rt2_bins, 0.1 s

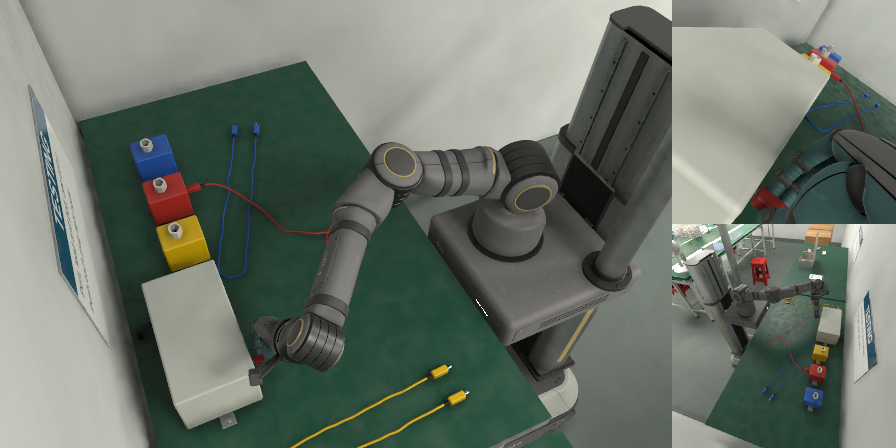R 592 73 48, 24 0 -97, 3 -100 0, 8, tips 12 28 104, 18 49 105, 3 49 105. Base. Camera 651 544 940, -25 -59 -77, -92 40 -1

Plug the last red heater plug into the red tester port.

0 128 128 129 128 128 128 255 127 126 129 128 129 128 128 129 128 128 128 128
